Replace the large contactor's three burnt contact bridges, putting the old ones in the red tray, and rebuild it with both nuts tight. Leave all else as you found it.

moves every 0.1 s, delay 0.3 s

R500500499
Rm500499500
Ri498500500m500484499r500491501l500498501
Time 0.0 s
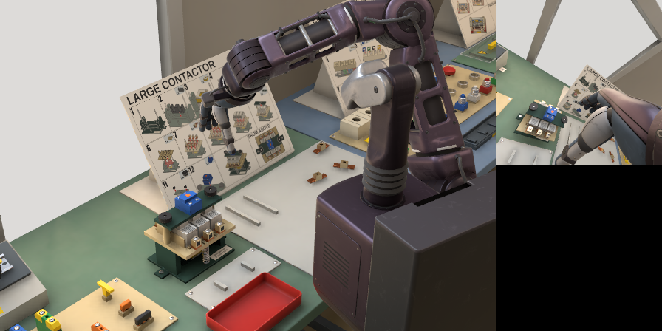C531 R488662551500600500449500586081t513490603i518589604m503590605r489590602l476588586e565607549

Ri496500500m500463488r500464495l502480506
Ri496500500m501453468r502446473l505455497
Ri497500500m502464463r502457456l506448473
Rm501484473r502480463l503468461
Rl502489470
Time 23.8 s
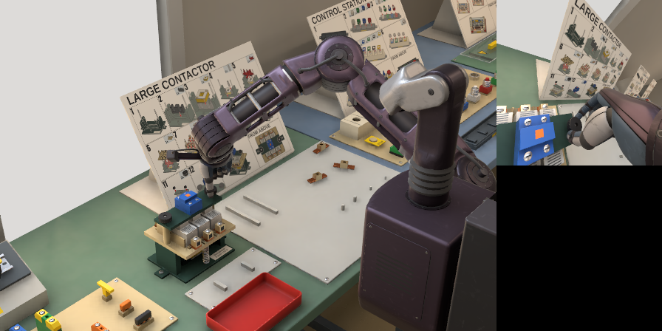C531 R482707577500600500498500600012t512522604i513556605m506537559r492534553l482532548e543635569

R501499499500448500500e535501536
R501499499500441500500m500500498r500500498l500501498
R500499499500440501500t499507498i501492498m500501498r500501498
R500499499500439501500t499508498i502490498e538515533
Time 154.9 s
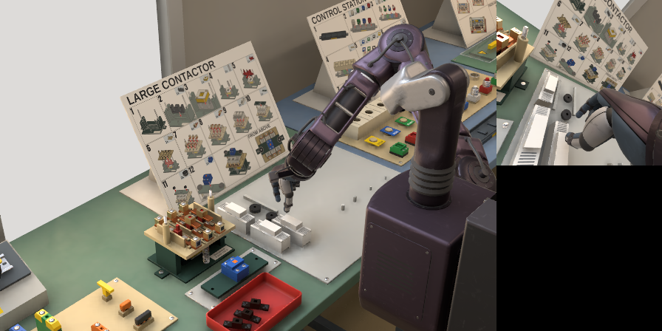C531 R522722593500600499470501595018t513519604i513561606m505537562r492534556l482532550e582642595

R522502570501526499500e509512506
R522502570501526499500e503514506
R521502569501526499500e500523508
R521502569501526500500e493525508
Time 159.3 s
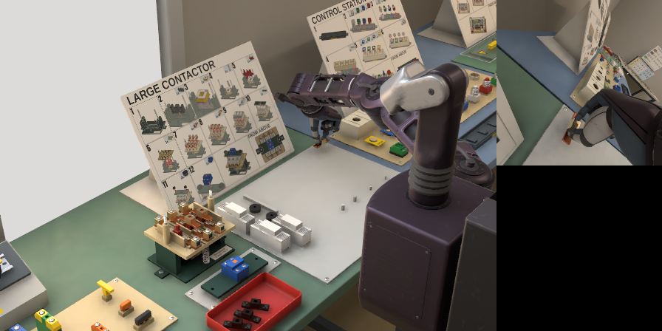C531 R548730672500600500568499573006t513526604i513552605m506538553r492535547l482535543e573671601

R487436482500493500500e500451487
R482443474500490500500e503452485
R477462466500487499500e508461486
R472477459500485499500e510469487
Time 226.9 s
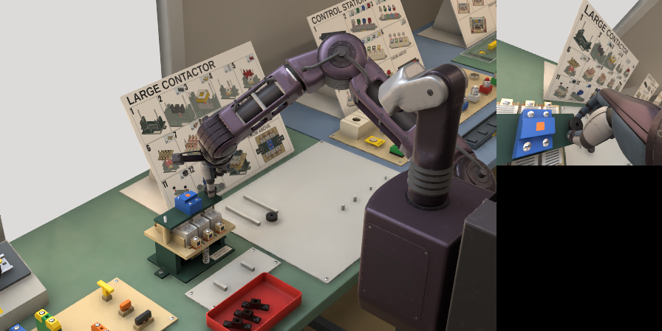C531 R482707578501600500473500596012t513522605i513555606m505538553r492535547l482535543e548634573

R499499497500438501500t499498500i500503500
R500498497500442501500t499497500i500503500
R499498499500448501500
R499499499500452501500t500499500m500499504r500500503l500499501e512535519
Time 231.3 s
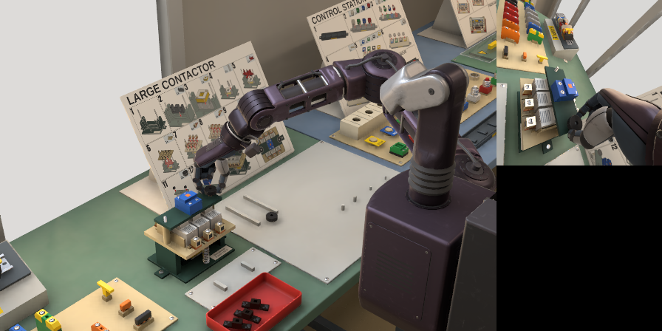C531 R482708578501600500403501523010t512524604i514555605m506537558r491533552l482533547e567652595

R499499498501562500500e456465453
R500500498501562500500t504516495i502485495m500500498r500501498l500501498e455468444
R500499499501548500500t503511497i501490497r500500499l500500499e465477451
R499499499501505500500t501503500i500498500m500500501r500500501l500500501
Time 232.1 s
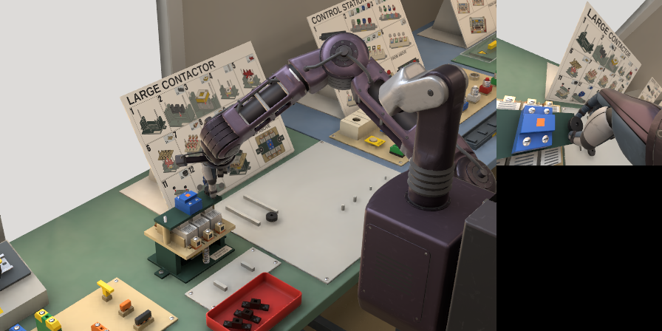C531 R482708578500600501465499594012t511522604i513556606m506537555r492533550l482534545e549635575

R500500498500441500500t499499500i500502500e533518529
R500499499499445500500
R499498499499450501500t500499500e518533523
R498499499500452501500m500500503r500500502l500500501e510549523
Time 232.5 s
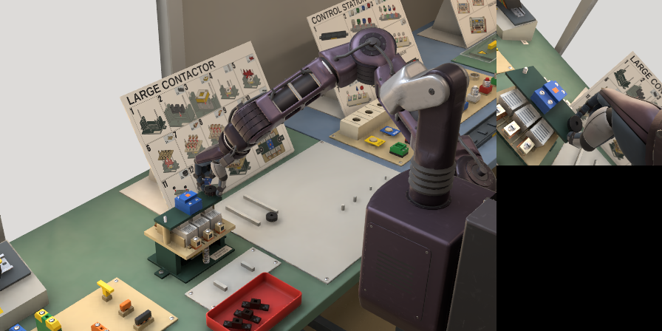C531 R482708578501600501407501538015t511520604i514558606m506537555r492533550l482534545e564641589

R499500499500451500500t501500500l500499502e501562519
R500500499500448500500t502505500i499495500m500500506r500500505l501499505e488559509
R501500500499445500500
R500500498499448500500i500495500
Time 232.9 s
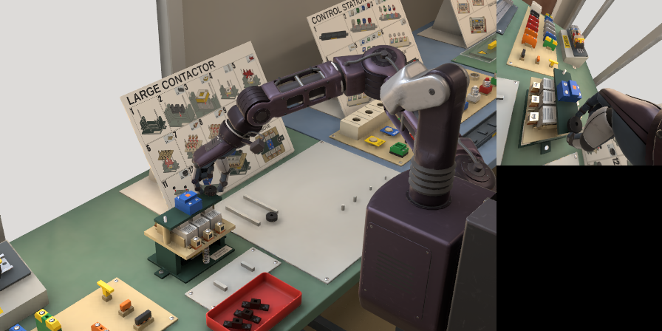C531 R482708578501600501404501471016t511519604i514559606m506537558r492533552l482533546e568658597

R500499497500467501500t500504500i500499499e478505490
Rt500502499i501493498
Rt501510498i502488497m500500499r500501498l500500498
R501499498500500500500t502514496i503483496m500500497r500500497
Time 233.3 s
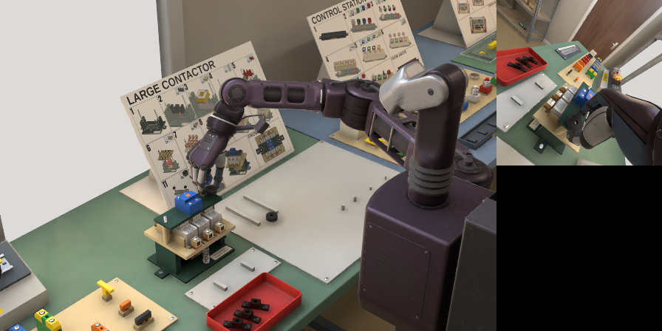C531 R482708578500600499441500419012t513522605i512557606m506537562r492533556l482533550e559670595

Rt502515496i503482495
R501499499500501500500t502516495i502482494m500500497r500500498l501500498
R501500499501517500500m500500497r500500498
R501500500501540499500t503516495r500500498l501500498
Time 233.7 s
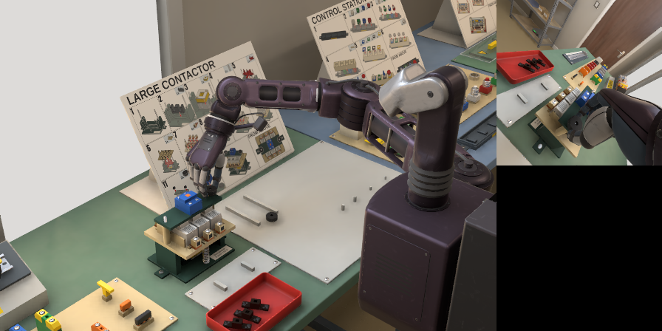C531 R482708578500600499443499418011t512523604i513556606m506537559r492534553l482533548e559669595

R502499499501553500500m500500497r500500498l500500498
R501499499500554501500
R501500499500551501500m500500498r500500498l500500498e512466498
R501499498500551500500m500500498r500500498
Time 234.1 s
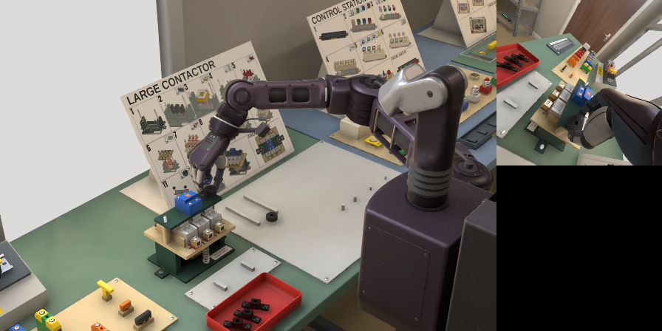C531 R482708578501600501414501450010t511524604i512556605m506537556r492533551l483533546e566665598

R501499498500552500500
R501500498500555501500
R501500498501558501500t504515496m500501499r500501499l500501499
R500500497501560500500e463475470
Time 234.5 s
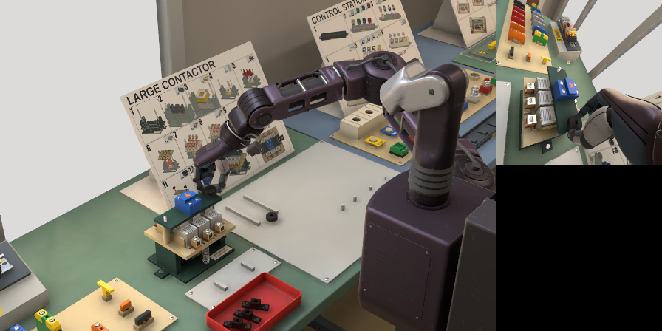C531 R482708578501600500401501517010t512524604i512556605m506537554r492533549l482533544e568653596

R500500497501561500500e456463455
R500500498501561500500e455462446
R500499498502557500500t502512496i502487496r500501499l500501500e458471443
R499499499502520500500t501505499i501495499e483480468
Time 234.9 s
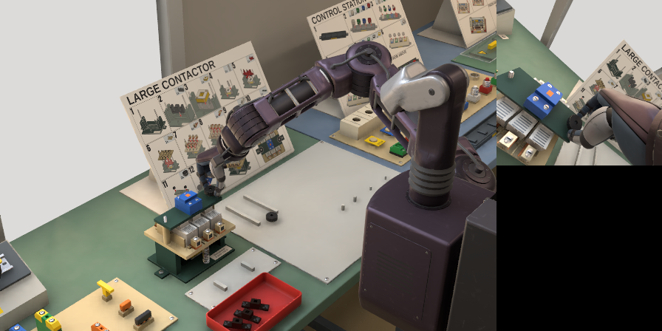C531 R483708578501600499444501583010t512524604i512555605m506538553r492534548l482534543e555643585

R499499499501475500500t500499500i500501500r500499500l500499500
R500499500499447500500t501497500i500502500r500499501l500499500e536503535
R500499500499440501500t501500500i500499500
R500500500500440501500t500498500i500501500
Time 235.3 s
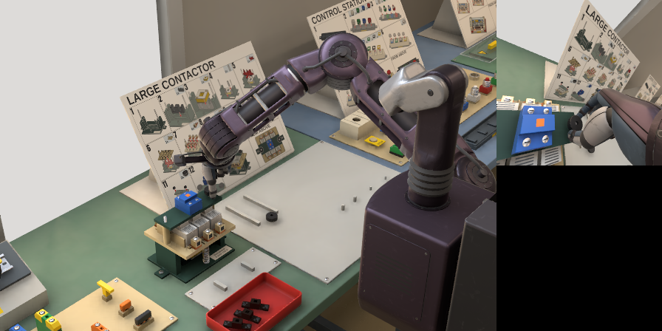C531 R482708577501600500471500596012t512523604i512557606m506538553r492535548l482534543e548634573

R500499498500440500500t500498500i500502500e535516531
R500499498500444500500t499498500
R499499499500449501500
R499499499500451501500t500499500m500500501r500500501l500500501e513545524
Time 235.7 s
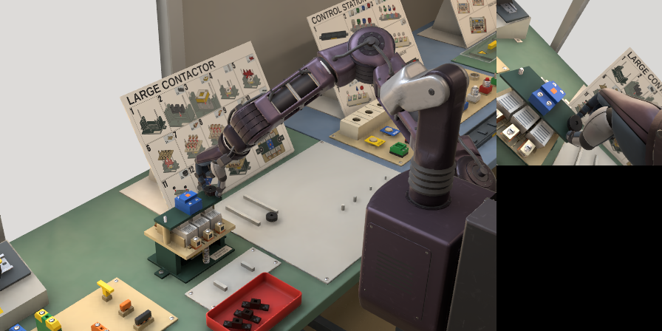C531 R482708578501600500410501543016t513521604i512559606m506538553r492534548l482533543e563640588

R499499499500451501500m500499505r500500503e505559522
R500500500500449500500t500505500i500494500m499499509r500500507l501499507e494564514
R500500500500446500500
R500500498500446500500i500494500
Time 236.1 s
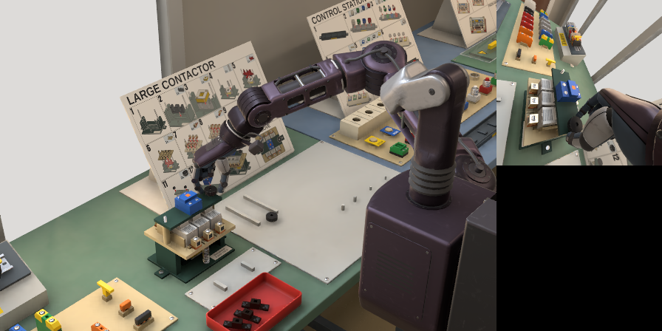C531 R482707577500600500403500476017t512519604i512559605m506537554r492534549l482533544e569655597

R500499497500481501500t500504500i500499499m500500502e489504496
R501500498501524500500t500503499i501494498l500501500
R502499499501550500500t501511497i502489497m500500499r499500498l500501499
R501499498501553501500t502515495i503483495m500500497l500500498
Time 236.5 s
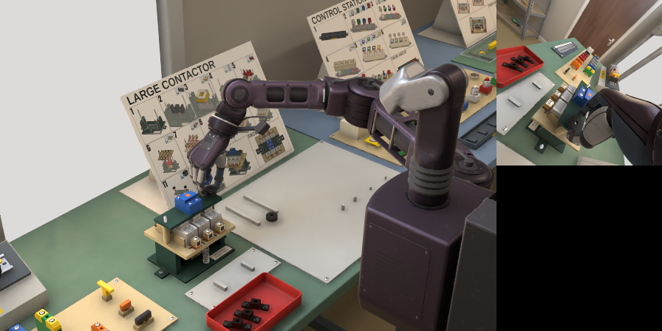C531 R482708578500600500432500426012t513522605i512556606m505537562r492534556l483532550e561669596

R500499499500552501500t503515495i503480494r500500497l500500498
R500499499500550501500m500500497l501500498
R500499499500551500500i502482494m500500497r500500498l501500498
R500499498501555500500r500500498l501500498
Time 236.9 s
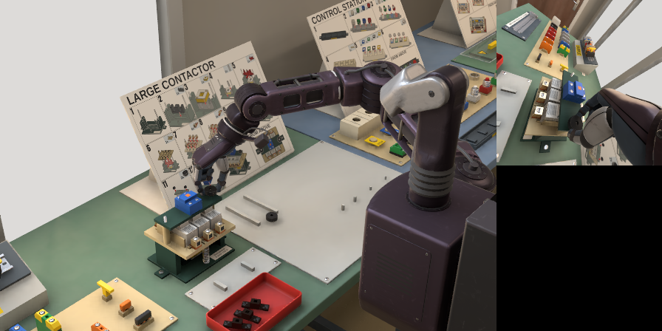C531 R482708578501600500401501487009t512525604i513556605m505537560r491534553l482533549e569658597

R500499498501559500500m500500497r500500498l500500498e470481480
R500500498501561501500e462469467
R500500499500561501500m500500498r500500498l500500498e458462454
R500499499501561500500m500500498r500500498e456464443
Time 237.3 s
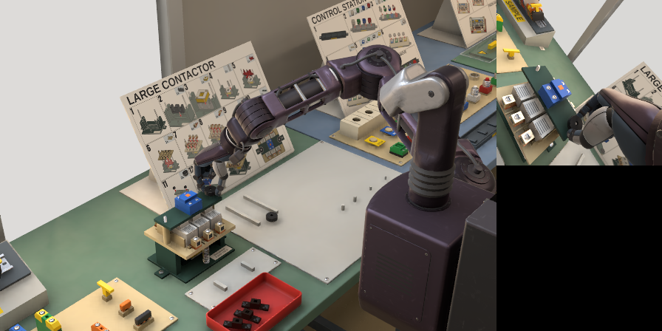C531 R482708578501600500418501557010t513524604i512555605m505537557r492534551l483533546e562649592

R500499499500551500500t501512497i502488497e464477450
R500499499501510500500t500504499i500497499m500500501r500500501l500500501
R500499499500468500500t500499500i500501500
R501499500499444500500t501497500i500503500e538506539
